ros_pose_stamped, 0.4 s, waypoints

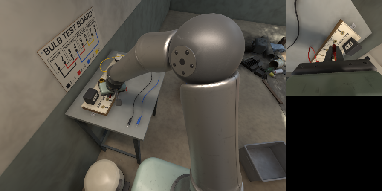R 348 464 926, 14 39 -91, -66 72 21, 11. Camera 1 173 1504, 55 18 -81, 31 -95 0
pose: {position: {x: 0.3475, y: 0.4642, z: 0.9262}, orientation: {x: -0.338, y: 0.917, z: 0.164, w: 0.135}}
gripper: {position: 0.0113}

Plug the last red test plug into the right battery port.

pose: {position: {x: 0.3531, y: 0.4827, z: 0.9141}, orientation: {x: -0.423, y: 0.855, z: 0.171, w: 0.244}}
gripper: {position: 0.0005}
